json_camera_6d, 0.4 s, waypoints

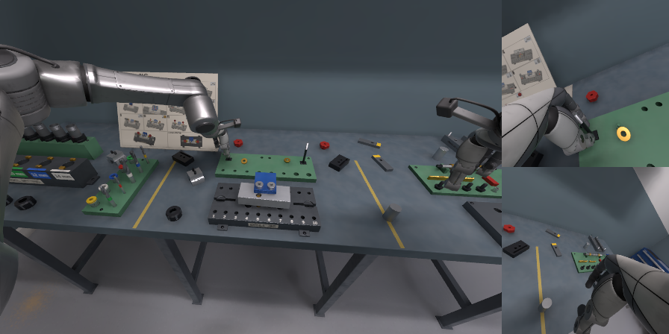R 415 25 396, 1 77 64, 77 -42 49, 20, tips 16 25 122, 17 76 123, 7 47 80, -11 43 71. L -87 -55 708, 18 74 65, 10 64 -76, 4, tips 16 -36 134, 17 -65 135, 7 -47 80, -11 -43 72. Base. Head 5 40. Camera 466, 0 -76 -65
{"right": {"position": [0.415, 0.025, 0.396], "rotation": [-0.643, -0.488, 0.591, 0.766, -0.418, 0.488], "gripper": 0.020, "thumb": [0.016, 0.025, 0.122], "index": [0.017, 0.076, 0.123], "middle": [0.007, 0.047, 0.080], "ring": [-0.011, 0.043, 0.071]}, "left": {"position": [-0.087, -0.055, 0.708], "rotation": [0.979, -0.203, -0.037, 0.104, 0.643, -0.759], "gripper": 0.004, "thumb": [0.016, -0.036, 0.134], "index": [0.017, -0.065, 0.135], "middle": [0.007, -0.047, 0.080], "ring": [-0.011, -0.043, 0.072]}, "base": [0.000, 0.000, 0.000], "head": [0.086, 0.699]}

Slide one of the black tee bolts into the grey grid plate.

{"right": {"position": [0.415, 0.025, 0.396], "rotation": [-0.643, -0.488, 0.590, 0.766, -0.418, 0.488], "gripper": 0.020, "thumb": [0.015, 0.025, 0.122], "index": [0.017, 0.076, 0.123], "middle": [0.007, 0.047, 0.080], "ring": [-0.011, 0.043, 0.071]}, "left": {"position": [-0.086, -0.055, 0.708], "rotation": [0.979, -0.203, -0.037, 0.104, 0.643, -0.759], "gripper": 0.000, "thumb": [0.017, -0.041, 0.134], "index": [0.018, -0.057, 0.136], "middle": [0.006, -0.047, 0.081], "ring": [-0.012, -0.043, 0.071]}, "base": [0.000, 0.000, 0.000], "head": [0.086, 0.699]}
